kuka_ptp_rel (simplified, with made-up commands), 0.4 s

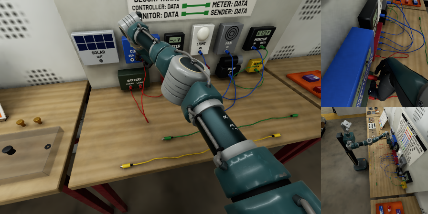R joints 94 -2 -74 21 52 -88 132, 800 -71 177, 49 30 -81, -11 -91 -40, 10, tips 17 29 107, 18 65 108, 7 43 74, -10 40 66, -22 39 60. Torso joints 657. Base. Head -12 45. Camera 135 -19 521, 69 -15 -71, -21 -98 0

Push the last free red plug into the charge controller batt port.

PTP_REL {A1 0.14, A2 -0.48, A3 0.04, A4 -1.06, A5 0.00, A6 0.33, A7 -0.45}
GRIP(3.0)
SET_thumb({thumb_x -0.2, thumb_y 1.2, thumb_z 0.1})
SET_index({index_x 0.2, index_y -5.6, index_z 0.2})
